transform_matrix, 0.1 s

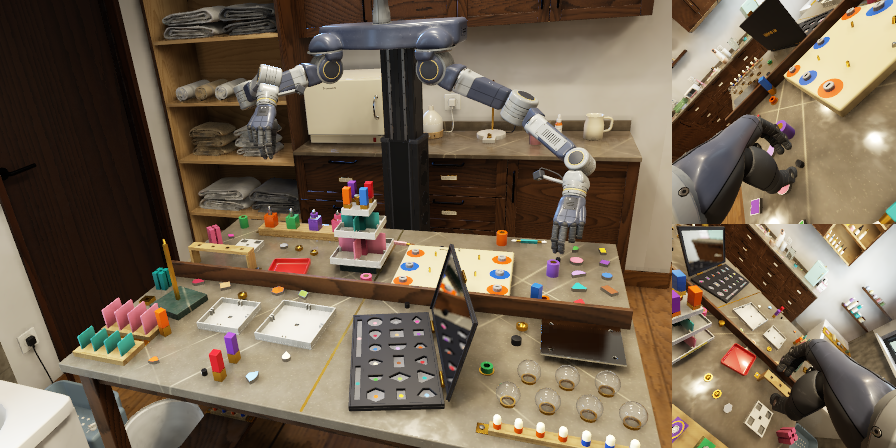R 584 -116 322, 6 0 -100, 94 34 6, 34, tips 15 22 124, 24 71 125, 7 72 126, -10 40 66, -22 39 60. L 377 680 51, 5 -1 -100, -100 -1 -5, 26, tips 15 -26 124, 23 -67 126, 6 -68 126, -10 -40 66, -21 -39 59. Base. Camera 1787 873 752, -77 -50 -40, -51 86 -9
right matrix: -0.344 0.937 0.058 0.584 0.939 0.344 0.004 -0.116 -0.016 0.056 -0.998 0.322; gripper: 0.034; thumb: 0.015 0.022 0.124; index: 0.024 0.071 0.125; middle: 0.007 0.072 0.126; ring: -0.010 0.040 0.066; little: -0.022 0.039 0.060
left matrix: 0.006 -0.999 0.048 0.377 -1.000 -0.006 -0.006 0.680 0.006 -0.048 -0.999 0.051; gripper: 0.026; thumb: 0.015 -0.026 0.124; index: 0.023 -0.067 0.126; middle: 0.006 -0.068 0.126; ring: -0.010 -0.040 0.066; little: -0.021 -0.039 0.059
base: 0.000 0.000 0.000

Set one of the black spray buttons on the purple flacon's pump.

right matrix: -0.343 0.938 0.058 0.585 0.939 0.343 0.004 -0.116 -0.016 0.056 -0.998 0.321; index: 0.024 0.071 0.126; ring: -0.010 0.041 0.065; little: -0.021 0.039 0.060
left matrix: 0.006 -0.999 0.044 0.377 -1.000 -0.006 0.000 0.681 0.000 -0.044 -0.999 0.037; thumb: 0.015 -0.026 0.125; index: 0.023 -0.068 0.126; little: -0.020 -0.039 0.059
